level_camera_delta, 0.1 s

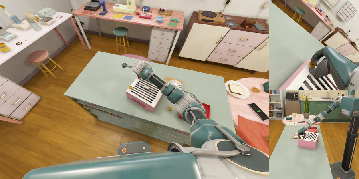R 40 597 503, -1 100 1, 27 0 96, 18, tips 16 27 124, 24 61 126, 6 59 125, -10 40 62, -21 39 56. Base. Head -5 58. Camera 729, 0 85 53, 100 0 0

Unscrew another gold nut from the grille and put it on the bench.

R498500499500445500485t500510497i499492498m499493497r500500497l500500498 B500500500 E501499
